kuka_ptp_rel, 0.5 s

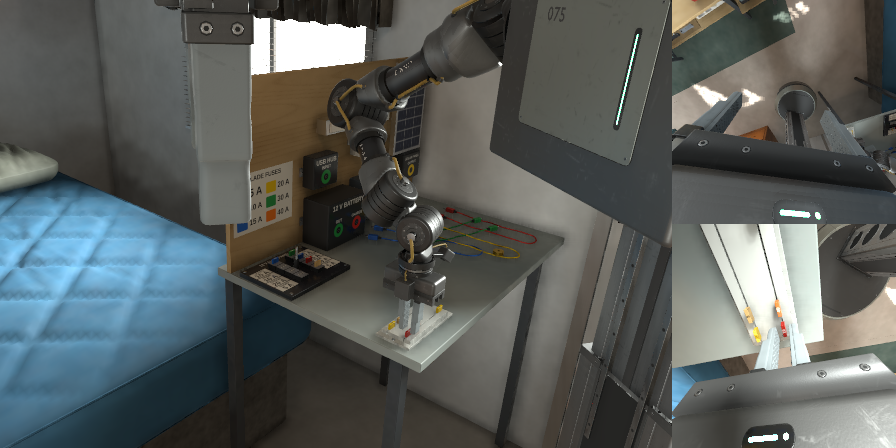R joints 42 54 -117 124 -37 -56 102, 166 -313 840, 0 -1 -100, -60 80 0, 16. L joints 137 23 -133 84 -74 44 141, 565 291 1370, 0 0 -100, 0 -100 0, 110. Torso joints 927. Base. Camera 581 582 1453, -25 -89 -38, -97 25 5

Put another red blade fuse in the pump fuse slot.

R: PTP_REL {A1 -1.03, A2 -0.61, A3 0.27, A4 -1.91, A5 1.78, A6 0.60, A7 -1.79}
L: PTP_REL {A1 -0.07, A2 0.01, A3 -0.13, A4 -0.18, A5 0.03, A6 0.05, A7 -0.20}
